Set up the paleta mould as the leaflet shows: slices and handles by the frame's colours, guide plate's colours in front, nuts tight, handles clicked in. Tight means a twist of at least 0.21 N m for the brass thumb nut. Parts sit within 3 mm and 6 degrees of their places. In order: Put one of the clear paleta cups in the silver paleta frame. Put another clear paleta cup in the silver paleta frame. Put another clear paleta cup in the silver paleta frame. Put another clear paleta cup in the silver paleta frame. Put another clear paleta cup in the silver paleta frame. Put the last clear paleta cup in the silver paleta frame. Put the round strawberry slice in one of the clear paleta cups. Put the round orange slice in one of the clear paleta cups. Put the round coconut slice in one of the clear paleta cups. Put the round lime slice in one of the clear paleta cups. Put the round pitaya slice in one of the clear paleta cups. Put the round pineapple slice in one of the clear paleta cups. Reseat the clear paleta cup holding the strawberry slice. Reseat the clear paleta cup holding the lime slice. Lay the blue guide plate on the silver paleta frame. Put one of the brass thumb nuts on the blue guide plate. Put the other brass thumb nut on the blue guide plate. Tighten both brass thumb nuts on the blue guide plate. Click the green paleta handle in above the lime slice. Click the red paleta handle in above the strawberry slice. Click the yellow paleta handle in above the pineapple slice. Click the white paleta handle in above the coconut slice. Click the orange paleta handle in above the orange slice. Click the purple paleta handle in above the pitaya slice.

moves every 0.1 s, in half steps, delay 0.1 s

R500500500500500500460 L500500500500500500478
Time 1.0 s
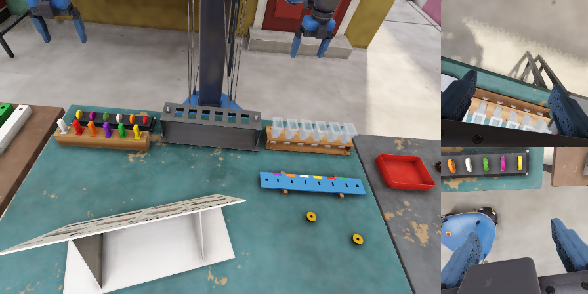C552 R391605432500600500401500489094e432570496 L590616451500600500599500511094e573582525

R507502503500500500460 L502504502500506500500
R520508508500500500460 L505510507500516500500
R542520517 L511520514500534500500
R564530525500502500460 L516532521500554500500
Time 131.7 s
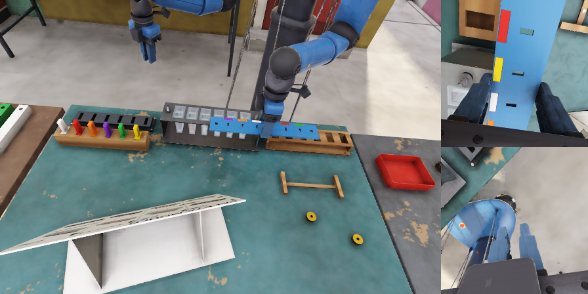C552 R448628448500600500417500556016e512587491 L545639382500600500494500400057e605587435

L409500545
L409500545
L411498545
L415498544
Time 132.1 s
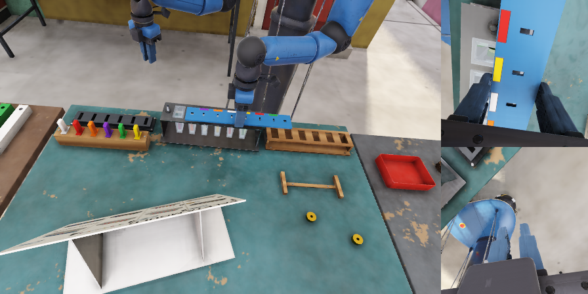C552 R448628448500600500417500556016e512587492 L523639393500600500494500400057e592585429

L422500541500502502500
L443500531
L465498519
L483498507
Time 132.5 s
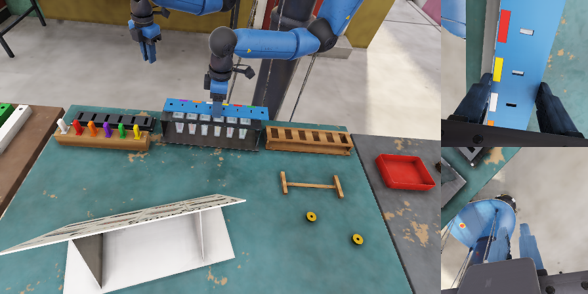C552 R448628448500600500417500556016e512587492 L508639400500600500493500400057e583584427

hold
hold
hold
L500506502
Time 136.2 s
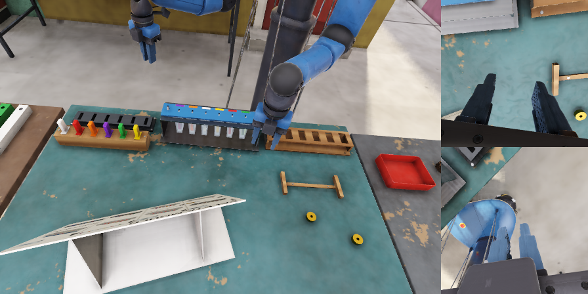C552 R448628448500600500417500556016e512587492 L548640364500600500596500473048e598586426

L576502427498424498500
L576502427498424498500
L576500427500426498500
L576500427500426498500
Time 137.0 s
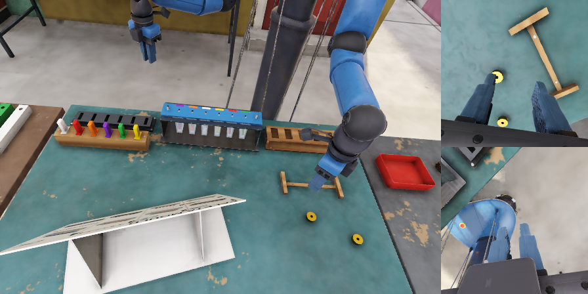C552 R448628448500600500417500556016e512587492 L585641330499600501555500583048e600583409

L576500427498426498500
L576500429498426498500
L576500429500426498500
L573500432500428500500
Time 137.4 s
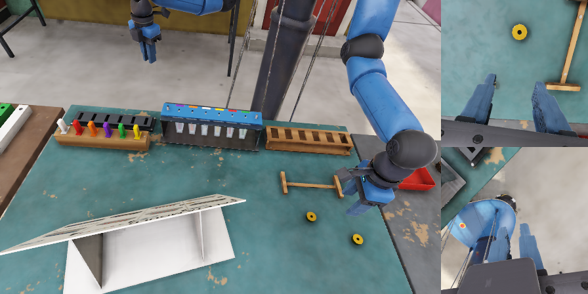C552 R448628448500600500417500556016e512587492 L602641315500600501501499600048e604577394

L568500437498434500500
L552500454498450498500
L531498472500468498500
L514498487500486500500
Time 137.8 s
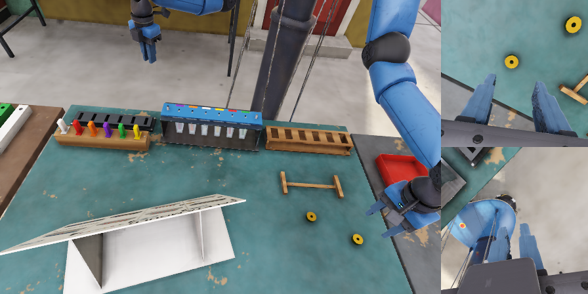C552 R448628447500600500417500556016e512587491 L614642304500600501462499593048e608570383

hold
hold
hold
hold
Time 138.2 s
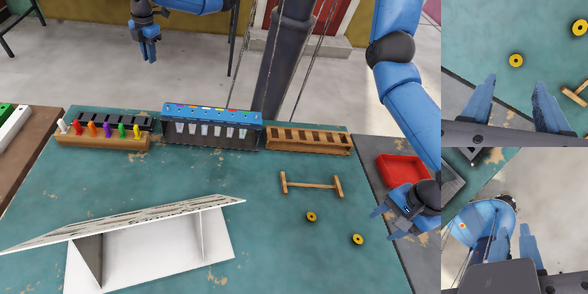C552 R448628448500600500417500556016e512587492 L614642304500600500461500592048e608570382

hold
hold
L498500500
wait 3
R500504500 L500504500
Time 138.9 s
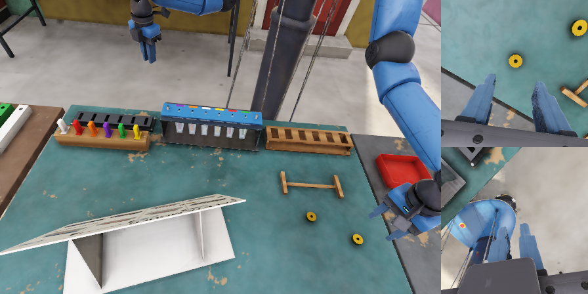C552 R448628448500600500417500556016e512587491 L614642304500600500461500592048e608570382

R500516500e500516500 L500516500e500518502
R500532500e500534500 L500532500e500536502
R500544500e500542500 L500544500e500544500
R500552500e502542502 L500552500e500540498
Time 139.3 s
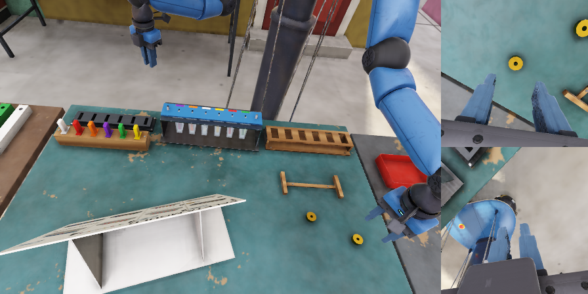C552 R448633448500600500417500556016e513590492 L614647304500600500461500592048e608573382

R500548500e502540502 L500546500e500540500
R500540500e500540500 L500538500e500540500
R500536500e500540500 L500536500e500540502
R500528502e498540498 L500530500e498542502
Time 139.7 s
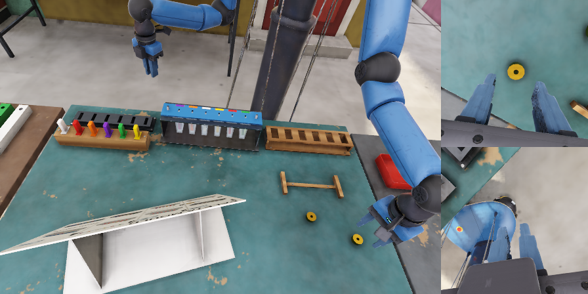C552 R448645447500600500417500556016e513602492 L614658304500600500461500592048e608585382

R500514500e498528498 L500516500e499532504
L500504500
hold
hold
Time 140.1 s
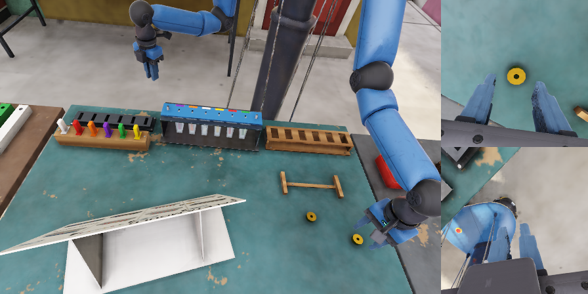C552 R448646447500600500417500556016e512605491 L614660304500600500461500592048e608589382

hold
L501510504
L499524506
L499536506
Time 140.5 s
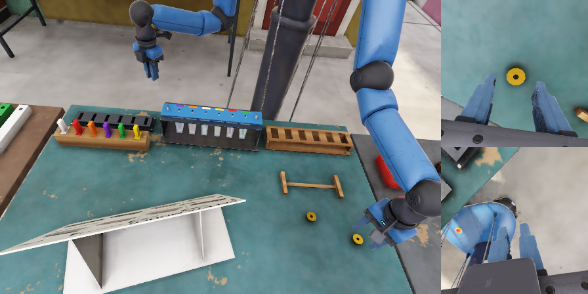C552 R448646447500600500417500556016e512605491 L614662304500600500461500592048e608589382

L500542502
L500538500
L500528500
L500514500
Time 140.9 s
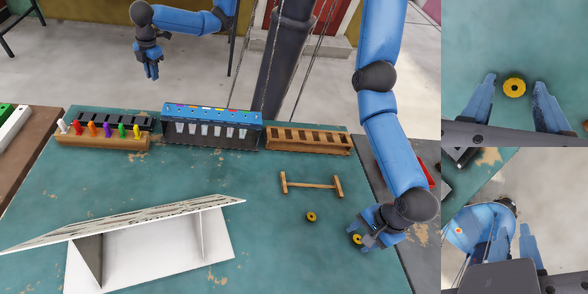C552 R448647447500600500417500556016e512605491 L614670305500600500461499592048e608587381

L500504500
hold
L500500500498500500469
hold
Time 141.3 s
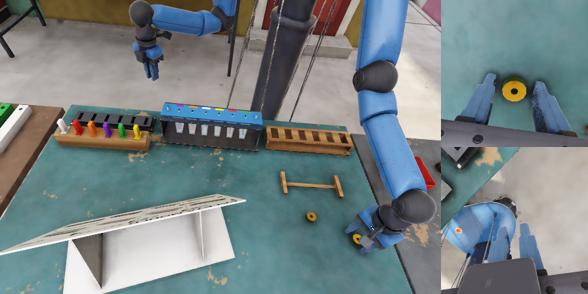C552 R448647447500600500417500556016e512605491 L614672304500600500461500592048e609587380

hold
hold
hold
hold
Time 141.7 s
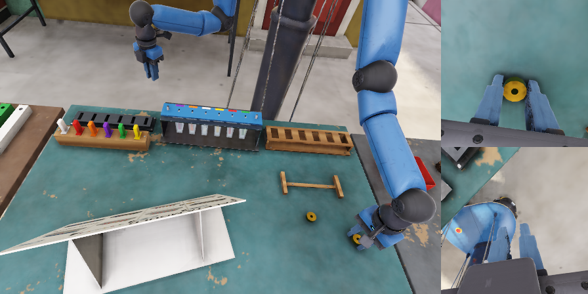C552 R448647447500600500417500556016e512605491 L614672304500600500461500592028e609587380

hold
hold
L500484502
L498468502
L487460508
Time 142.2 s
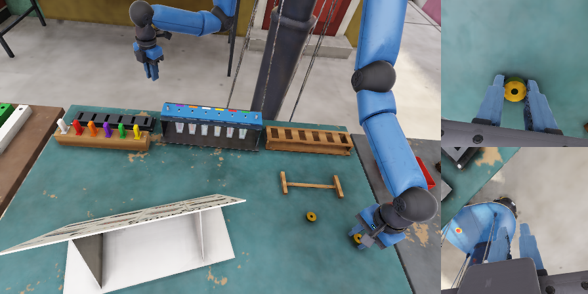C552 R448647447500600500417500556016e512605491 L614669305500600499461501592028e608588381

R500500502 L473458517502504500500
L451470533502508500500
L433482545500512500500
L420490552500514500500
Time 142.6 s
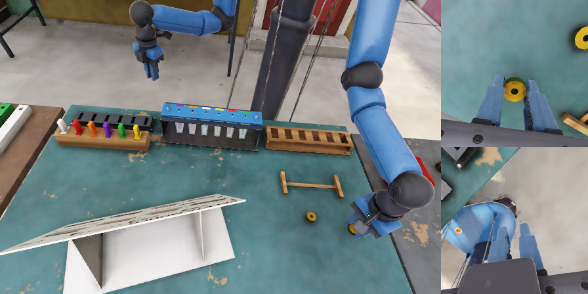C552 R448647448500600500417500556016e512605492 L603662311500600499467501594028e604594391

L415492555500514500500
L413492557500514500500
L413490557502516500500
L413490557502516500500
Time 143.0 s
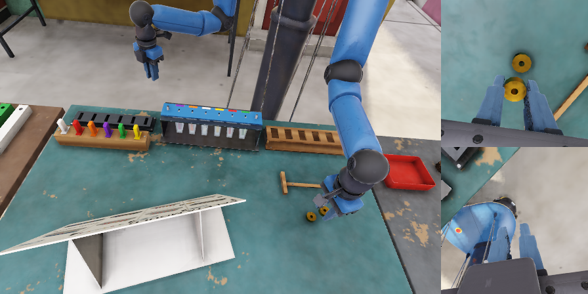C552 R448647448500600500417500556016e512605492 L584659323501600499478501597028e598599402

L413492557500514502500
L413492555500514502500
L413490555500516500500
L413490557502516500500
